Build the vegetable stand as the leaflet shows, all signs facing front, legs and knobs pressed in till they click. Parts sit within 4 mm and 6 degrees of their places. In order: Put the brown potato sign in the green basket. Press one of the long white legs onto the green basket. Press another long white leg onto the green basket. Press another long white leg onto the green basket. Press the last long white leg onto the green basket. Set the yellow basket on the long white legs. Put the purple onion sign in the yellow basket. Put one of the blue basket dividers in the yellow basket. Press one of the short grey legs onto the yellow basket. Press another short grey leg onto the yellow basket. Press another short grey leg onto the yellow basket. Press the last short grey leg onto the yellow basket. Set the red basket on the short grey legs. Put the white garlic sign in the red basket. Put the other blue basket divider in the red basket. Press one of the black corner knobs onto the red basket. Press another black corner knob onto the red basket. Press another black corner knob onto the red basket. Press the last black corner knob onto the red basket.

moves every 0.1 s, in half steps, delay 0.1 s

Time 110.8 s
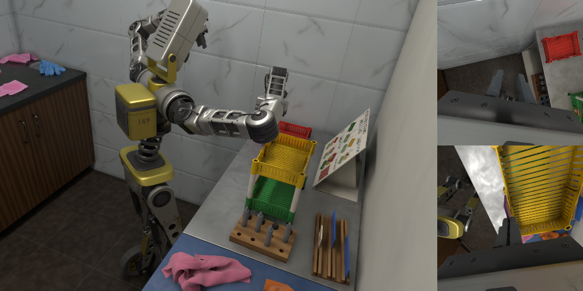C531 R561658545494599484593500462003e546620485 L492624695531591528567500426030e415612691

R497512501
R500512500e497498497
R503510499
R503506499
R503506499
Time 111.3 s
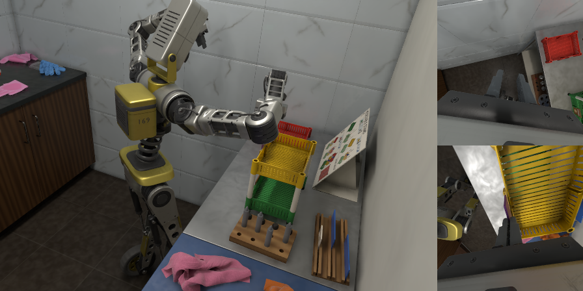C531 R561661545494599484593500462003e545620485 L492624695531591528567500426030e415612691

R503508499
R500510500501500498500
R500510500
R500510500
R500512500
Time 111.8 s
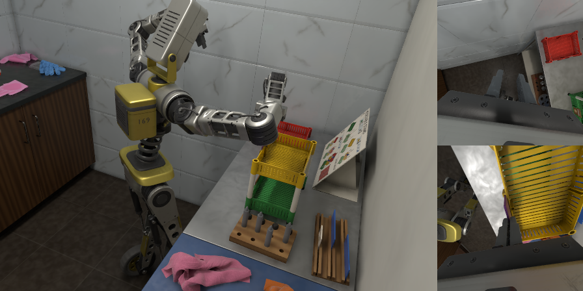C531 R561663545495599485593499462003e545621484 L492624695531591528567500426030e415612691

R500512500
R500510500
R500510500
R500512500
R500512500
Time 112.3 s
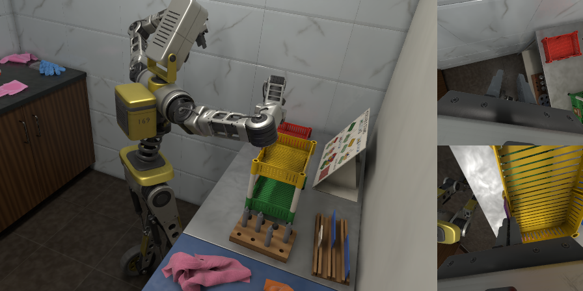C531 R561667545495599485593499462003e545622484 L492624695531591528567500426030e415612691

R500512500
R500510500
R500510500
R500512500
R500512500
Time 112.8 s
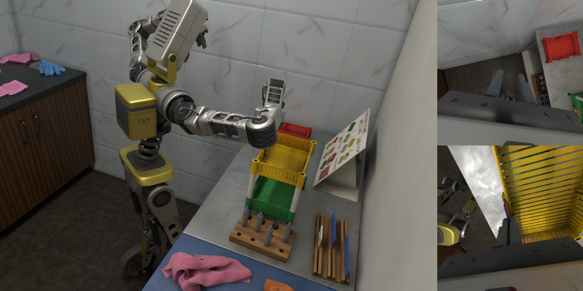C531 R561669545495599485593499462003e545623484 L492624695531591528567500426030e415612691

R500510500
R500508500
hold
hold
R500500500
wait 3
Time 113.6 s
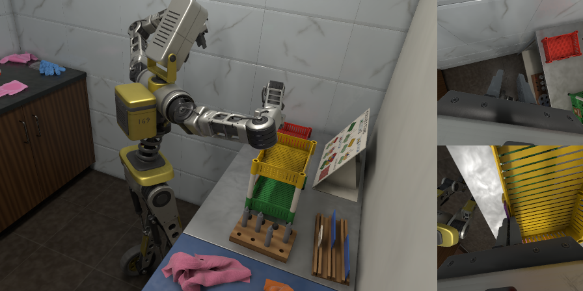C531 R561671545495599485593499462003e546624484 L492624695531591528567500426030e415612691

hold
hold
R500500500500500500521
hold
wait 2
R501484498
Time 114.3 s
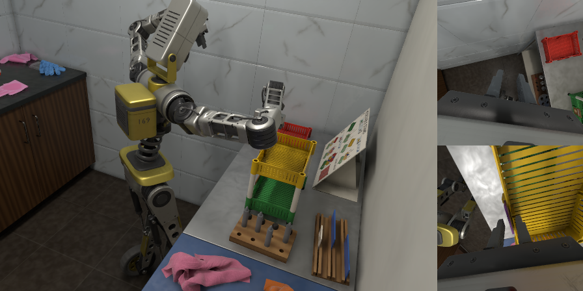C531 R561671545495599485593499462024e546624484 L492624695531591528567500426030e415612691

R503458497499500502500
R520450481502500501500
R549468452504498500500
R571488431510498498528
R578500426514496493500
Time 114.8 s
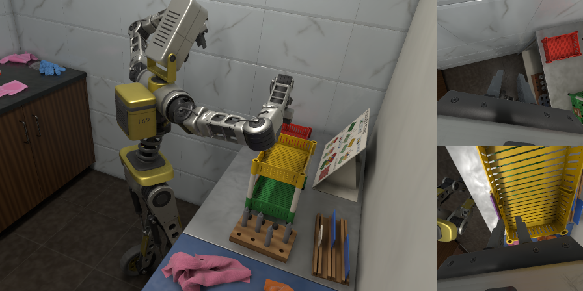C531 R571662536495599489593501463038e542626479 L492624695531591528567500426030e415612691

R577506428517494492500
R578510430519494493500
R580512431519496491500
R584514433518496490500
R583522435517494492500
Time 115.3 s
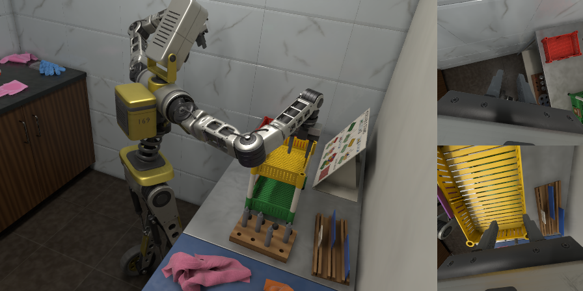C531 R593665516501600506595501467052e537634473 L492624695531591528567500426030e414612691

R580534440517494492500
R574550444519494491500
R566564447519494491500
R561574449514496493500
R555580453509498495500e521492521
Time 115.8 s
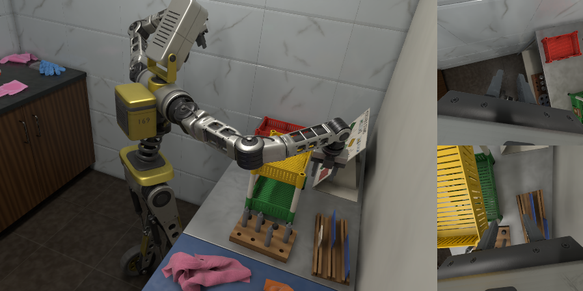C531 R610677502506597523596501472052e538636473 L492624695531591528567500426030e414612691

R551584455
R550584455
R536586464
R523580480
R510560492
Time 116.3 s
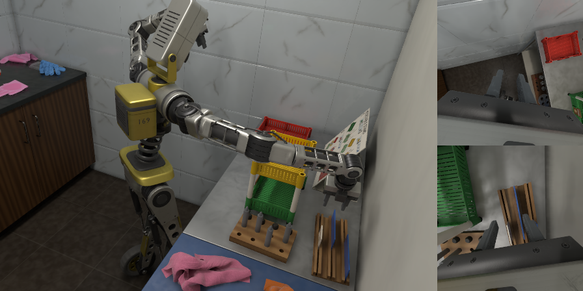C531 R622702491507597525596500473052e548637484 L492624695531591528567500426030e415612691

R505528498
hold
hold
hold
R511528501498500490474
R522556501495500482500
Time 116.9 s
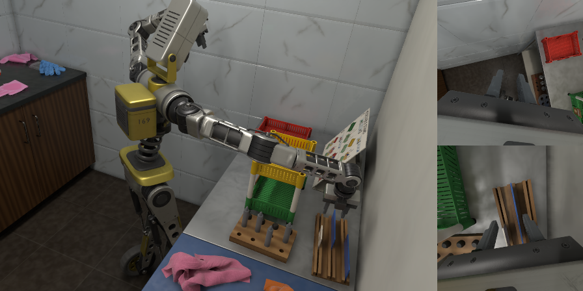C531 R624706490508597525596499473052e548639484 L492624695531591528567500426030e415612691

R518564499497502488500
R509558500
R504546500
R504532500
R502516501
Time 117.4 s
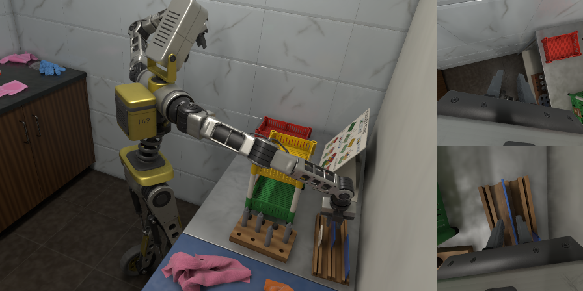C531 R627720490515596523596491472026e550644487 L492624695531591528567500426030e415612691

hold
hold
R501500498498500499474
hold
hold
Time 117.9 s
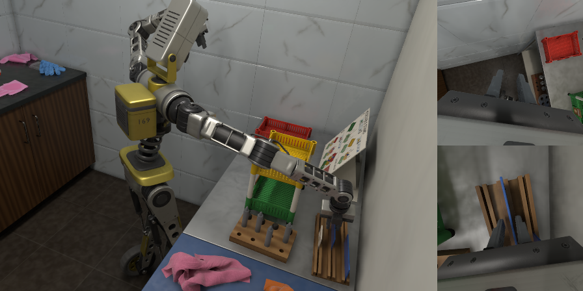C531 R627722490516596522596491472003e551646488 L492624695531591528567500426030e415612691

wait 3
R497500501502500501500
R492500503
R488500503501500503500
R485500504
R485500504502500505500
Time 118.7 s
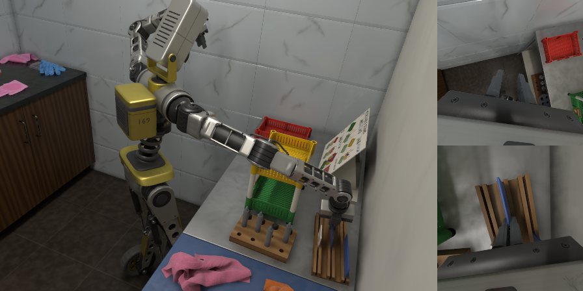C531 R626722491515596523596492473003e550645486 L492624695531591528567500426030e415612691

R487500505
R487500505501500503500
R487500505501500503500
R488500503503502503500
R488500503503502503500
